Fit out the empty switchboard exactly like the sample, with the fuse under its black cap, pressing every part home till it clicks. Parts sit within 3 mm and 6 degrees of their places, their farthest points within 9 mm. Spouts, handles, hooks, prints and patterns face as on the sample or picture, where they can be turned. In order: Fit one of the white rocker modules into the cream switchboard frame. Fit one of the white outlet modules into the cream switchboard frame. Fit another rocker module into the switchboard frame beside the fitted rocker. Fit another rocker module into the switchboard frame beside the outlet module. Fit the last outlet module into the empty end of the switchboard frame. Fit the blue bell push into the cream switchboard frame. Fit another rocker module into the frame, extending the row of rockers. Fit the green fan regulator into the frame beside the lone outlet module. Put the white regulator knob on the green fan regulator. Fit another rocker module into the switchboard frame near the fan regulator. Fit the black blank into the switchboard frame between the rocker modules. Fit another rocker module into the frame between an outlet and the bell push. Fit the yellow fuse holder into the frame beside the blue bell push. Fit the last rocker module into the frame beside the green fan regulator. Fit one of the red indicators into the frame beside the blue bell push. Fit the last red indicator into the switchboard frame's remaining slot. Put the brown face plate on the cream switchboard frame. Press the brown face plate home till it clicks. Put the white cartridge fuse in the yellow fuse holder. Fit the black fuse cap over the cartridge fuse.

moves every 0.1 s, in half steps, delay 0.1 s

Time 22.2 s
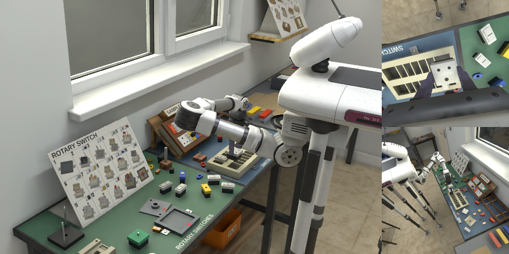C524 R553712655500600499443500418053e499637582

R502526503
R500514500
hold
hold
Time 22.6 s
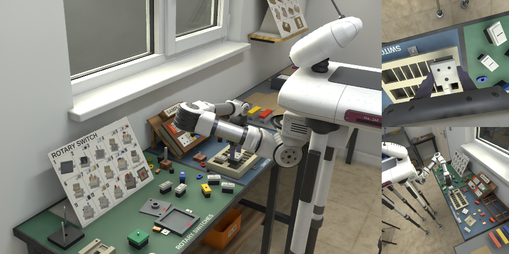C524 R554717655500600500444500417053e499640585

hold
R500504500499500498500
R500512500
R500516500
R498518501
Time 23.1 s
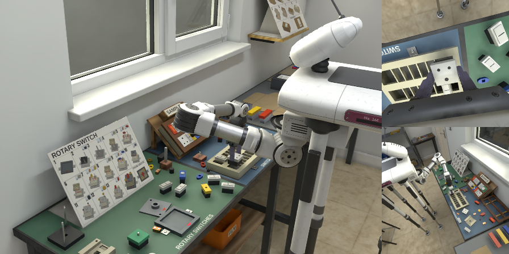C524 R554718655501600500444500417053e498641585

R498520501
R500520500
R502520499
R500520500
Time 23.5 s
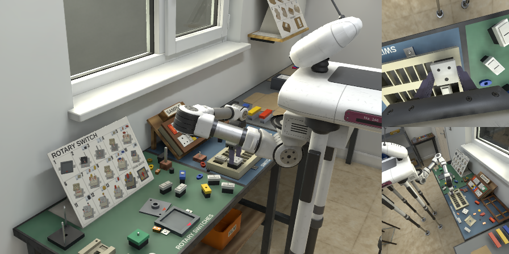C524 R553723655501600500444500417053e498643586

R500520500
R500518500
R500520500
R500520500
